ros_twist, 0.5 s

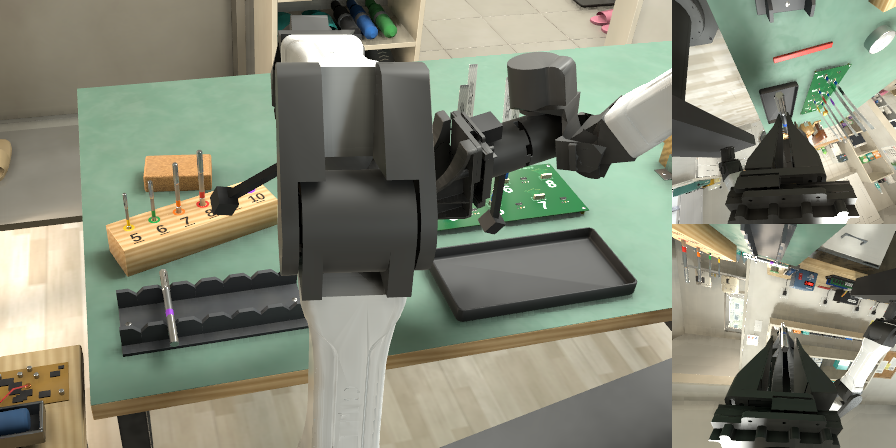R 401 53 168, 8 98 -16, -99 6 -11, 29. L 403 122 176, 15 -60 -79, 97 -8 25, 7. Camera -244 478 721, 71 -37 -60, -43 -90 5

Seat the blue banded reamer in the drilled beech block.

right_twist: {linear: {x: -0.004, y: -0.001, z: 0.002}, angular: {x: 0.00, y: 0.00, z: 0.00}}
right_gripper: {position: 0.022}
left_twist: {linear: {x: 0.000, y: 0.000, z: 0.000}, angular: {x: 0.00, y: 0.00, z: 0.00}}
left_gripper: {position: 0.000}
